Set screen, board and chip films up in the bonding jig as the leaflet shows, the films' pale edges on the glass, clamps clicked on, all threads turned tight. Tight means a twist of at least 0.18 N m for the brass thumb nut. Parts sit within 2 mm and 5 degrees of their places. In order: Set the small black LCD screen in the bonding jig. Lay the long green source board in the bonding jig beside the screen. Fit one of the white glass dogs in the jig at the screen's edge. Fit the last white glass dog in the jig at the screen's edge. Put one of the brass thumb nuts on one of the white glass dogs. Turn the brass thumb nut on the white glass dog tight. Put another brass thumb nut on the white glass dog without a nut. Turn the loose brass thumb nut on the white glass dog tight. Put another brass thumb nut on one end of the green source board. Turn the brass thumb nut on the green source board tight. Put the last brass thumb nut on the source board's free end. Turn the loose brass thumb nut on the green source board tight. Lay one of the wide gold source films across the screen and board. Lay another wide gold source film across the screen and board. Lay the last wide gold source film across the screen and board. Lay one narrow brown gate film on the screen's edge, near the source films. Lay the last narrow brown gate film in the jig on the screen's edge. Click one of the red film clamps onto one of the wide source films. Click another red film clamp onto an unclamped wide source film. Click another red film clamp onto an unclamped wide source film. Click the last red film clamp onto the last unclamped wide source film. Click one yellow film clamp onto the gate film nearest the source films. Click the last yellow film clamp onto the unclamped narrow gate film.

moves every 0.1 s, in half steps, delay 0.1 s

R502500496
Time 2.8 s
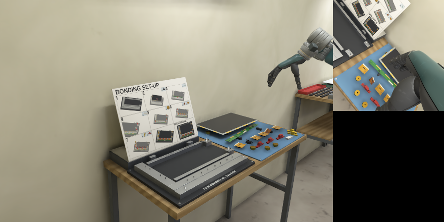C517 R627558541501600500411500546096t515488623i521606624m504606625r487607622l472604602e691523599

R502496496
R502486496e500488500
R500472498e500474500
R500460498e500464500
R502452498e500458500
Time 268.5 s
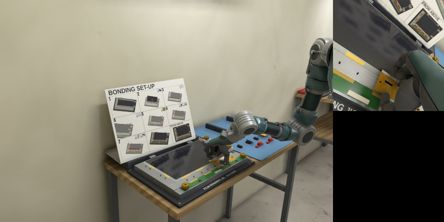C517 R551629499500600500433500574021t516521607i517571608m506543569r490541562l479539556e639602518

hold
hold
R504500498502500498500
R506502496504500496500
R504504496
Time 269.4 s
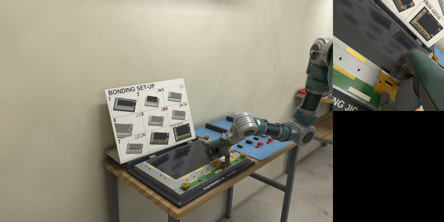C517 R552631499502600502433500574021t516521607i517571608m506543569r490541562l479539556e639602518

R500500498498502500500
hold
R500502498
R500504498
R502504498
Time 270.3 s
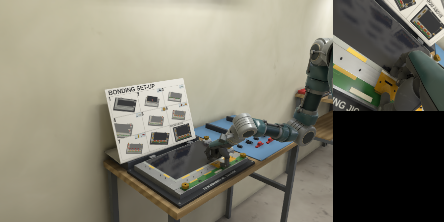C517 R551632499502600501434501575021t516521607i517571608m506543569r490541562l479539556e639602517

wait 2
Rt500501500
Rt500499500i500499500
Ri500501500
Rt500498500i500502500
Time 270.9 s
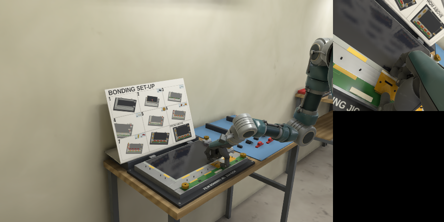C517 R551632499502600501434501575021t516521607i517571608m506543569r490541562l479539556e639602517

Rt500497500i500503500
Rt499496500i499505500m500500501r500500501l500500501
Rm500500503r500500502l500500502
Rt500499500m500500504
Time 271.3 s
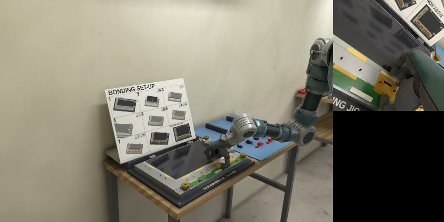C517 R551632499502600501434501575027t516517607i516574608m506543569r490541562l479539556e639602517

Rr500500502l500500502
Rm500500502r500500502
hold
hold
R502474500i500501500r500500501
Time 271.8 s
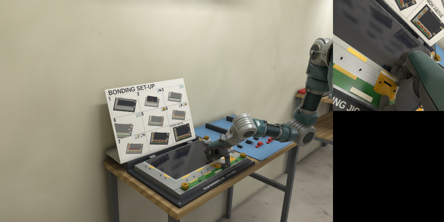C517 R551632499502600501434501575029t516516607i516577608m506543574r490541565l478539559e639602517

R506446504
R521430523
R543434545
R562458566e550486559
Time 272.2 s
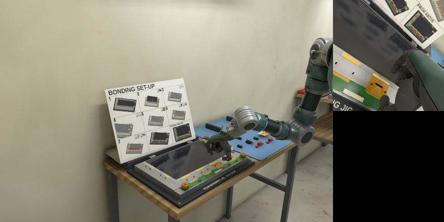C517 R553623501502600501434501575029t516516607i516578608m506543574r490541566l478539559e639602518

R573484580
R575498585
R575498585
R575498583
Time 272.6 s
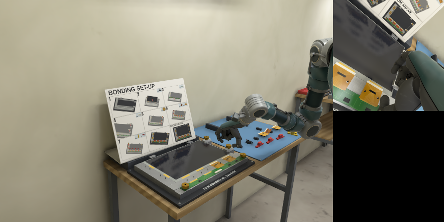C517 R567618517502600500434501575029t516516607i516578608m506543574r490541566l478539559e653598531

R575498583
R575500585e610430553
R575500585500500502500e611420545
R575500585
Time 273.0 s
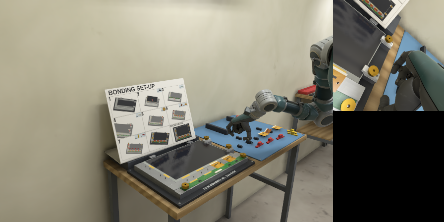C517 R583618535502600500434501575029t516516607i516578608m506543574r490541566l478539559e675587542

R575498583
R573498584
R573500584e587428481
R573500586e579454449
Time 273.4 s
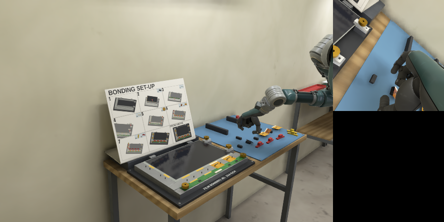C517 R598618553501600500434501575029t516516607i516578608m506543574r490541566l478539559e697570545

R575500585502500502500e566474430
R575500585e550488429
R573500586e534496438
R571500586e521502449
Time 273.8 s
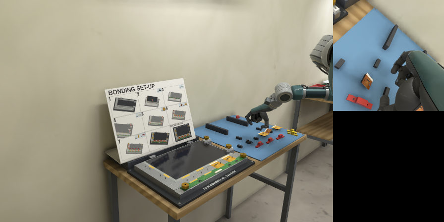C517 R614618571501600500433500575029t516516607i516578608m506543574r490541566l478539559e711562533

R571504584500500500500e516494471
R565524576e507502482
R554542563e497512488
R530552536e489520491
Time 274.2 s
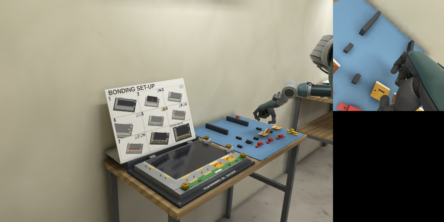C517 R629619589500600500433500575029t516516607i516578608m506543574r490541566l478539559e715562526

R511548513
R500530500
hold
R498500496
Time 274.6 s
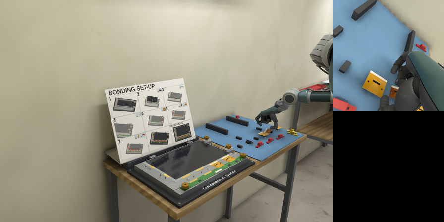C517 R634629594500600500433500575029t516516607i516578608m506543574r490541566l478539559e713565524

hold
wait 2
R496500498
R496500496
R496500496
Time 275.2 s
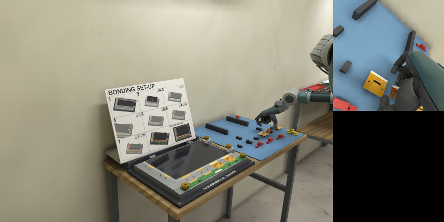C517 R634629594500600500434500575029t516516607i516578608m506543574r490541566l478539559e713565524

hold
hold
hold
R494514496
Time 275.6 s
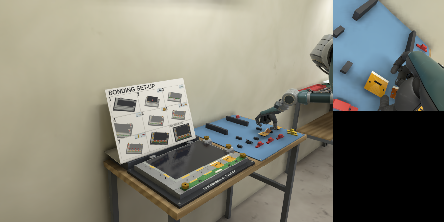C517 R633629593500600500434500575029t516516607i516578608m506543574r490541566l478539559e712565524

R488526495
R488530495498498500500
R490526495
R494526496
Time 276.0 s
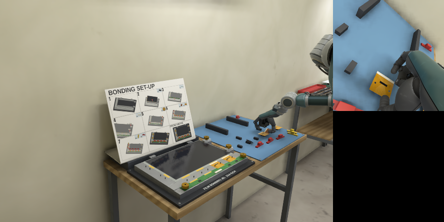C517 R632634593500600499433501574029t516516607i516578608m506543574r490541566l478539559e711568524

R496522496
R498512498
hold
hold
